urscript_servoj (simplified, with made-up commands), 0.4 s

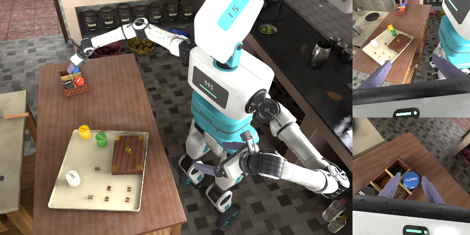R joints 81 83 -101 58 -112 48 57, 413 -836 74, 23 -55 -80, -92 -39 1, 66. L joints 42 79 -11 114 -45 90 -45, 340 234 337, 2 -76 -65, -100 -3 0, 128. Torso joints 393. Base. Camera 819 601 1164, -44 -52 -74, -79 62 3
right: servoj([1.4186, 1.4538, -1.7589, 1.0155, -1.9599, 0.8399, 0.9895])
right: rq_move(124)
left: servoj([0.7381, 1.3795, -0.1958, 1.9983, -0.7804, 1.5641, -0.7880])
left: rq_move(0)
set_torso([0.393])
set_base([0.000, 0.000, 0.0000])

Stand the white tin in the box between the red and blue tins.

right: servoj([1.4838, 1.5111, -1.6869, 1.2372, -2.0659, 0.9827, 1.0337])
left: servoj([0.7389, 1.3785, -0.1964, 1.9981, -0.7809, 1.5644, -0.7876])
set_base([0.000, 0.000, 0.0001])
